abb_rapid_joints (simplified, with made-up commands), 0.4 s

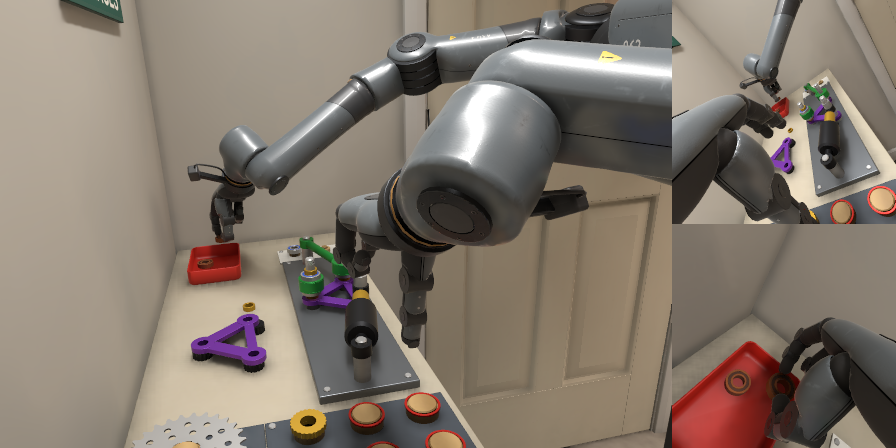R joints 78 49 -105 60 67 -64 119, 735 -404 60, 12 4 -99, 26 -96 0, 14, tips 19 26 107, 26 67 111, 6 45 63, -14 44 56. L joints 31 76 -29 118 117 -50 -43, 517 149 183, 8 -32 -94, -25 91 -33, 96, tips 17 13 122, 29 -106 123, 6 -108 124, -13 -40 67. Torso joints 662. Base. Camera 602 582 395, -10 -95 -31, -99 12 -5
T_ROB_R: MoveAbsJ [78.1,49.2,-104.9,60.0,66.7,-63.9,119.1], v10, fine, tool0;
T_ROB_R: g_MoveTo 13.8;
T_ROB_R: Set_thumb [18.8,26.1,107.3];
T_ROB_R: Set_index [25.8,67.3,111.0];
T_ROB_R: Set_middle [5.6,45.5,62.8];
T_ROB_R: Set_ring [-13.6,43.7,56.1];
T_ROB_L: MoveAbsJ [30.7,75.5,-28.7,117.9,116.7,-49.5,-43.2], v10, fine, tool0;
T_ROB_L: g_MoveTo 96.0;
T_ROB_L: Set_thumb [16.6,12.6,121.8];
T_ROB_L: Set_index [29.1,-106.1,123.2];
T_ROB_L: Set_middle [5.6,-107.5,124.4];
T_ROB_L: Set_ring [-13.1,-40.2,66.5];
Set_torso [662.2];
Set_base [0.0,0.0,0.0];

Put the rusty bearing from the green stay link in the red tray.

T_ROB_R: MoveAbsJ [75.9,46.3,-104.8,57.2,65.9,-63.1,120.7], v80, fine, tool0;
T_ROB_R: g_MoveTo 0.0;
T_ROB_R: Set_thumb [21.2,39.1,101.7];
T_ROB_R: Set_index [24.7,52.6,102.8];
T_ROB_R: Set_middle [5.6,45.4,62.9];
T_ROB_R: Set_ring [-13.7,43.6,56.2];
T_ROB_L: MoveAbsJ [30.8,75.4,-28.7,117.8,116.7,-49.6,-43.2], v10, fine, tool0;
T_ROB_L: Set_thumb [16.7,12.8,121.7];
T_ROB_L: Set_index [28.7,-105.5,123.6];
T_ROB_L: Set_middle [5.6,-107.4,124.5];
T_ROB_L: Set_ring [-13.2,-40.1,66.2];
